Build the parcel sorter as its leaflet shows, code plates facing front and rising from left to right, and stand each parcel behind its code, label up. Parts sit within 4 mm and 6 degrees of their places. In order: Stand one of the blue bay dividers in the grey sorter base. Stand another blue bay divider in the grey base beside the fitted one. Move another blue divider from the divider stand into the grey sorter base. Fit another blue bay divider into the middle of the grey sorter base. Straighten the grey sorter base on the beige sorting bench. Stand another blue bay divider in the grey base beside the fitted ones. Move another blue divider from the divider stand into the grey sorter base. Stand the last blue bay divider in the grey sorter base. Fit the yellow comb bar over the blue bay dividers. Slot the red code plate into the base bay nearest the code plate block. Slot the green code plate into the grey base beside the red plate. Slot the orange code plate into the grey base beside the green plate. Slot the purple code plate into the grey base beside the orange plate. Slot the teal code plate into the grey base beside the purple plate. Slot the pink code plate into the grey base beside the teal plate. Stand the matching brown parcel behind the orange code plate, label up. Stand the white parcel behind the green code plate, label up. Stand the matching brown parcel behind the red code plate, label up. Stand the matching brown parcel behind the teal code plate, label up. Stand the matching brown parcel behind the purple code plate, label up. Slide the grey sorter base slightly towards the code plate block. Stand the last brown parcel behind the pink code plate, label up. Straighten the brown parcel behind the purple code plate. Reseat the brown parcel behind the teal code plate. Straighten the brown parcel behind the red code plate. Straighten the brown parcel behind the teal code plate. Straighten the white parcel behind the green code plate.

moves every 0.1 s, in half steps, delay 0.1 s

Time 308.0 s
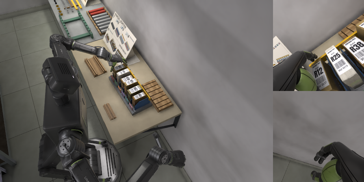C553 R553764336501600500597498522026t515526625i524567625m506567625r490540566l478539559e478717272 L470793524506600502414506449096t514516622i522391623m505390625r490462561l479462556e373726514

Li501513503m502509501
Lt500495502i500501501m501507501
Lt501497502m500506501
Li500504501m500501500
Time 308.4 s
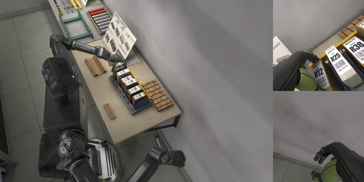C553 R553764336501600500597498522026t515526625i524567625m506567625r490540566l478539559e478717272 L470793524505600502414506449096t515510624i524399625m506400625r490459566l478461559e373726514

Lt500492502i500507501m500502500r500500499l501499499
Lt499486503i500509501m500504500r500500497l501500497
Lt499483503i500509501m500506500l501500497
Lt500484503m500506500r500500497l501500497
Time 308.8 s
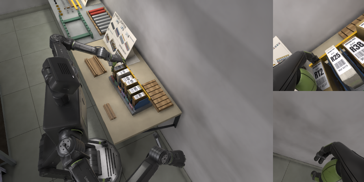C553 R553764336501600500597498522026t515526625i524567625m506567625r490540566l478539559e478717272 L470793524506600502414506449093t514508624i524401625m506400625r490459564l479461558e373726514

L501496498t501484503i499510502m500508501r500500497l501500497
L503492497
L505488496r500500497l500500498
L507486496
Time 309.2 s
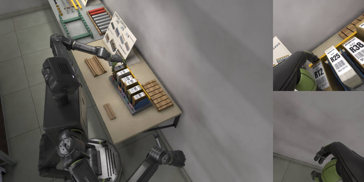C553 R553764336501600500597498522026t515526625i524567625m506567625r490540566l478539559e478717272 L471792524505600502414506449091t514507624i524401625m506401626r490460561l479461554e374726515

L505490494t500485503m500507500r500499497l500499498
L501492498
hold
Lr500499498l500499499
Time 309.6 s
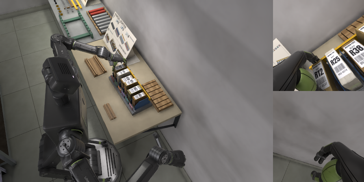C553 R553764336501600500597498522026t515526625i524567625m506567625r490540566l478539559e478717272 L472791523505600502414506449092t514508624i524401626m506401626r490458557l479459552e374726515

hold
hold
L502498499502498501500r499499499l500499499
L502500501
L502502499
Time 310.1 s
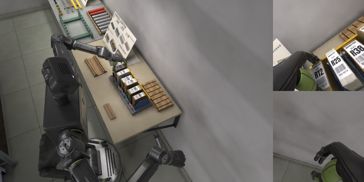C553 R553764336501600500597498522026t515526625i524567625m506567625r490540566l478539559e478717272 L473791524505600503415506448092t514508624i524401625m506401626r490458556l478458551e375726515

L499504498
L498504499
hold
hold
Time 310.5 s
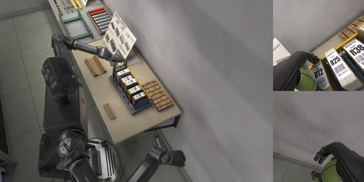C553 R553764336501600500597498522026t515526625i524567625m506567625r490540566l478539559e478717272 L473793524505600503415506448092t514508624i524401626m506401626r490458556l478458551e376726515

hold
Lt498508497i500498500m500493499r500502501l501501502
Lt498512495i500499500
Lt498514494i500498500m501493499
L498500499t499506498i500497500m500495500r500502501l501501501
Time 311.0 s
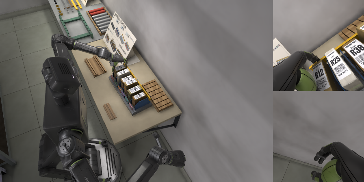C553 R553764336501600500597498522026t515526625i524567625m506567625r490540566l478539559e478717272 L473792524505600503415506448096t512518620i524400625m507394625r490459557l479459552e376726515

Lt500495502m500498500
Li499496498m499498500l501501501
L499498498t500496501i498495498m498498500r500502501l501501501
Ll501501501
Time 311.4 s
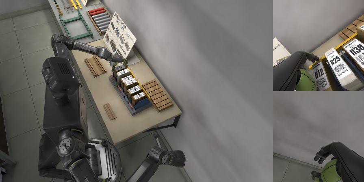C553 R553764336501600500597498522026t515526625i524567625m506567625r490540566l478539559e478717272 L473793524505600503415506448096t512514622i523393624m505391625r490462559l479461553e376726515

Li498501500l501501501
Lt498500500i499501501m499500500
Lt497500500i499501501
Lt497500500i500501501
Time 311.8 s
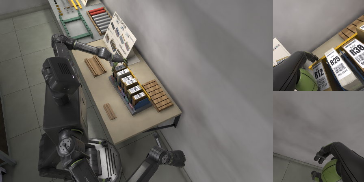C553 R553764336501600500597498522026t515526625i524567625m506567625r490540566l478539559e478717272 L473793523505600503415506448096t510515621i521393624m504390625r490463559l479462554e376726515

L498494499t499500500i500498499
L499476498t502500500
L502456493t503500501e494504500
L516454464i500501501e512508505
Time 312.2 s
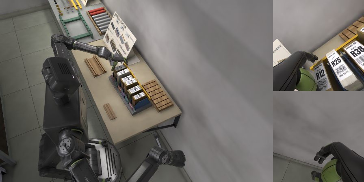C553 R553764336501600500597498522026t515526625i524567625m506567625r490540566l478539559e478717272 L473787522505600503415506448096t511514622i521392623m504390625r490463559l479462554e375727515

L532462440
L524478455
L507492483t500501500i500499500
hold
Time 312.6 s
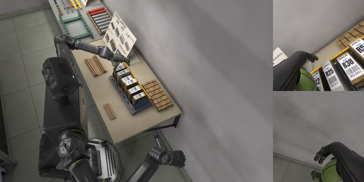C553 R553765336501600500597499522026t515526625i524567625m506567625r490540566l478539559e478717272 L477783514505600503415506448096t512515622i521393624m504390625r490463559l479462554e380727517

Li500498499
hold
hold
hold
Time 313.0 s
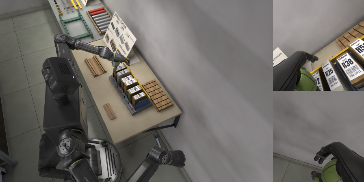C553 R553764336501600500597498522026t515526625i524567625m506567625r490540566l478539559e478717272 L477783514505600503415506448096t512515622i521395624m504390625r490463559l479462554e380727517

L499500498i500497499
hold
hold
hold
L522490456t503497501i503502501m502503500r500497507l500500503
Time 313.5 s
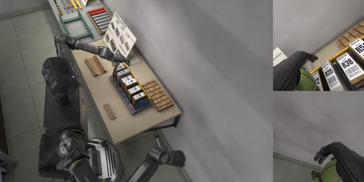C553 R553764336502600500597498522026t515526625i524567625m506567625r490540566l478539559e478717272 L478783513504600503415505448096t512515622i521392623m504391625r490463559l479462554e380727517

L546484411
L556482395502498499500i502502501l500500503
L556480395
L554480396499500498500l500500501e631496511
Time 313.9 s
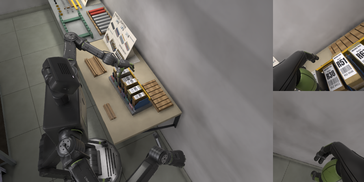C553 R553765336501600500597499522026t515526625i524567625m506567625r490540566l478539559e478717272 L490780491505600504415506448096t515512623i524394624m506393625r490460566l479462558e402728522

L553482398l500500501e635492499
L546484405e631492484
L540488417l500499501e614494476
L526502446e575500479
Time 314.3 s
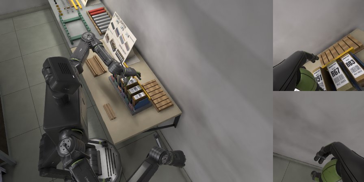C553 R553765336501600500597499522026t515526625i524567625m506567625r490540566l478539559e477717272 L501777471505600504415506448096t515512623i524394624m506393625r490460566l479461559e430726520

L511518476l500499501e535506492
L500516494
hold
hold
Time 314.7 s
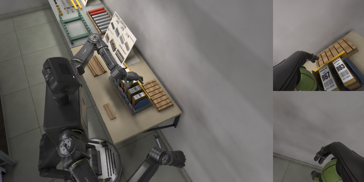C553 R553764336502600500597498522026t515526625i524567625m506567625r490540566l478539559e477717272 L501780470505600503415506448096t515512623i524394624m506393625r490460566l478461559e434727518

hold
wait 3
L499498502
hold
hold
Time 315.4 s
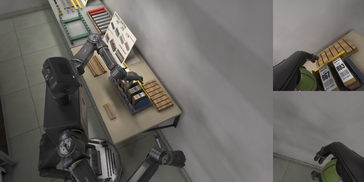C553 R553765336501600500597498522026t515526625i524567625m506567625r490540566l478539559e477717272 L501780470505600503415506448096t515512623i524394624m506393625r490460566l478461559e434727518

hold
Lt500504499i498497499m498494499r499500497l500500498
hold
Lt499506498i498497499m498494499
Lt499505498i499497499m499496499r500501498l501501498
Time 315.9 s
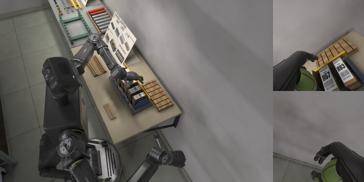C553 R553765336501600500597498522026t515526625i524567625m506567625r490540566l478539559e477717272 L501780470505600503415506448096t515517621i522391623m504387624r489460563l478461558e434727518

Li500497499r500501498
Li500497499m500497500
Li500497499r500501498l501501498
Li500497499r500501498
Li500497499r500501498
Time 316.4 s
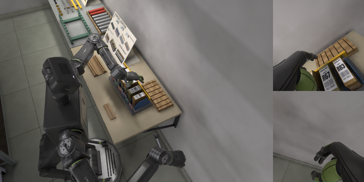C553 R553765336501600500597498522026t515526625i524567625m506567625r490540566l478539559e477717272 L501780470505600503415506448096t514520620i522387621m504383624r490462560l479462555e434727518

Li500497498r500501498
hold
hold
L498516501i500502501
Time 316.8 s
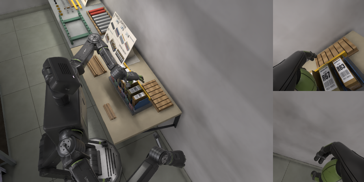C553 R553764336501600500597498522026t515526625i524567625m506567625r490540566l478539559e477717272 L502780470505600503415506448096t514520620i522384619m504383624r490462559l479462554e434727518

L498532501501502498500
L498540501
L498540501
L498536501
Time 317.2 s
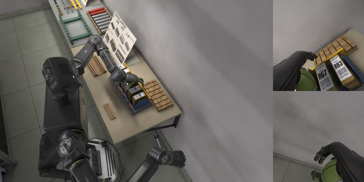C553 R553765336501600500597498522026t515526625i524567625m506567625r490540566l478539559e477717272 L502788470506600504415507448096t514520620i522387621m504383624r490462559l479462554e434731518

L498526499
L498514499
hold
hold
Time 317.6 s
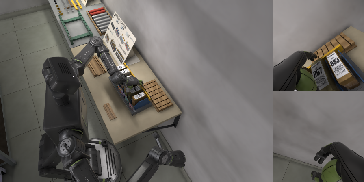C553 R553764336501600500597498522026t515526625i524567625m506567625r490540566l478539559e477717272 L502792470506600504415507448096t514520620i522387621m504383624r490462559l479462554e435733518

hold
Lt501488504i502517504m503515501r500497507l500499506
hold
Li501514503m502512501l500499504
Lt500497501i500504502m500506500
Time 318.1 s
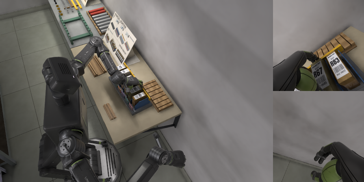C553 R553765336501600500597499522026t515526625i524567625m506567625r490540566l478539559e477717272 L502792470506600504415507448096t515513622i524397624m507397625r490460566l479461560e435733518

Lt500492503i500508502m500502501
Lt500486504i500511502m500504501r500500498l500499498
Lt500481505i499514502m500507501r500500497l501500497
Li499514502m500508500r500500497l501499497
L498496501m500508500r500500497l501499497
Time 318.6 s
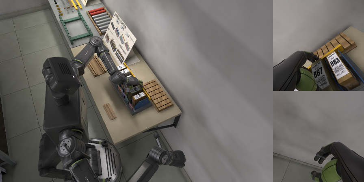C553 R553765336501600500597499522026t515526625i524567625m506567625r490540566l478539559e477717272 L502792470506600504415507448096t515510624i524398624m507398625r490460563l479461557e435733518

L499492502r500500497
L499488504500502500500r500500497l500500498
L500486506r500500497l500500498
L501488504
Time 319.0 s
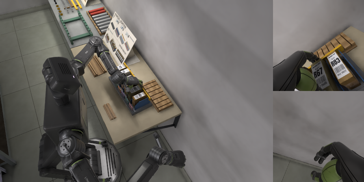C553 R553765336501600500597499522026t515526625i524567625m506567625r490540566l478539559e477717272 L502791471506600504414507449096t515511623i524399624m507399625r490460560l479460554e434732518

Lr500499497l500499498
L500494500
hold
Lt501483504r500499499l500499499
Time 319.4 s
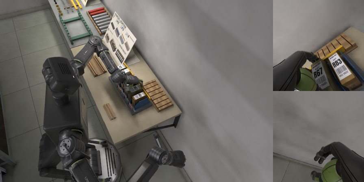C553 R553765336501600500597498522026t515526625i524567625m506567625r490540566l478539559e477717272 L502790471506600504414507449096t515511623i524399624m507399625r490459557l478459552e434732518

L498498501
L501498504
L501502504r499499499
L501504502
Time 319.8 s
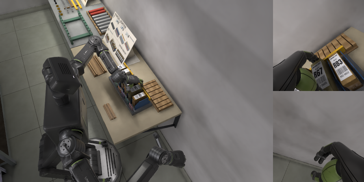C553 R553764336501600500597498522026t515526625i524567625m506567625r490540566l478539559e477717272 L503791472506600504414507449096t515511623i524399624m507399625r490458556l478458551e433732518

L498504501
L498502501
L498502501
hold
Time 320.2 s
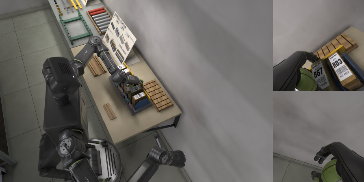C553 R553765336501600500597499522026t515526625i524567625m506567625r490540566l478539559e477717272 L503792472506600504414507449096t515511623i524399624m507399625r490457556l478458551e433732518

hold
L498496499
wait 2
Lt499508497i500496499m500494499r500502500l501501501
Lt499507498i501494498m500493499
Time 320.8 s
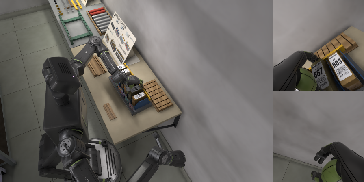C553 R553765336501600500597498522026t515526625i524567625m506567625r490540566l478539559e477717272 L503792472506600504414507449096t515511623i524399624m507399625r490458556l478458551e434732518

Li501494498r500502501
L498500501i501494498m500495499l501501501
L498500501i498501501m499497500r500501501
Lm498498500r500502501l501501501
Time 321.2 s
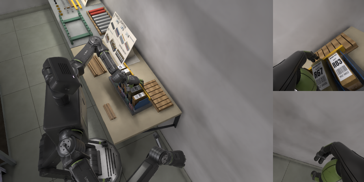C553 R553764336501600500597498522026t515526625i524567625m506567625r490540566l478539559e477717272 L503792472506600504414507449096t514518621i524392622m506390624r490460558l479460552e434732518

Li497502501m498499501l501501501
Li498502501l501501501
Lm499499500r500501500l501501501
hold
Li500499500l501501501
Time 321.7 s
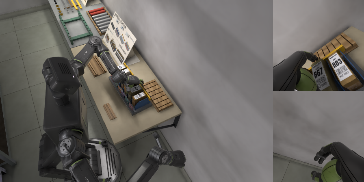C553 R553765336501600500597498522026t515526625i524567625m506567625r490540566l478539559e477717272 L503792472506600504414507449096t514518621i521395624m504388624r490462559l479462554e434732518

Li500499500
L498494501i500499500
L498478501i500498499e502484499
L495458506i500498499
L480452529500498500500
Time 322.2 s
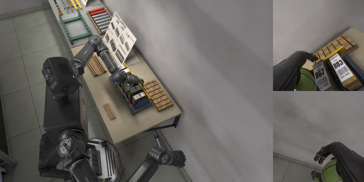C553 R553765336501600500597499522026t515526625i524567625m506567625r490540566l478539559e477717272 L502786473506600504414507449096t514518621i521393623m504388624r490462559l479462554e433730519

L465458550i500501500
L472474540i500501501
Li500501501
Li500499500
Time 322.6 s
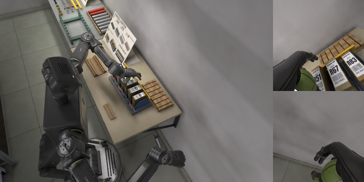C553 R553764336502600500597498522026t515526625i524567625m506567625r490540566l478539559e477717272 L497782480506600504415507449096t514518621i521393624m504388624r490462559l479462554e422728521

Li500496498
hold
hold
Li500501500
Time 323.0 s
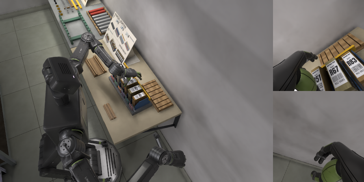C553 R553765336501600500597499522026t515526625i524567625m506567625r490540566l478539559e477717272 L498782479506600504415507449096t514518621i521389622m504388624r490462559l479462554e422728521

L496496499i500503501
hold
L498498501i500503501
Li500502501
Li500502501
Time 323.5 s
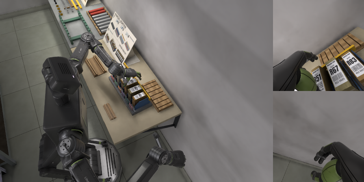C553 R553765336501600500597498522026t515526625i524567625m506567625r490540566l478539559e477717272 L498782479506600504415507449096t514518621i521393623m504388624r490462559l479462554e422728521

L484492522t501494502i502501501m502505501r500498507l500500503
L460482560
L443474588500498500500l500500503
L437474596r500499501
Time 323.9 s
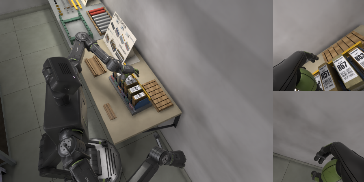C553 R553765336501600500597499522026t515526625i524567625m506567625r490540566l478539559e477717272 L491779491506600504415507448096t515512623i523394624m506393625r490461565l479462557e405727522

L442474591r500499501
L449478582499498502500l500499501
L463492559
L480512531l500499501e465506488
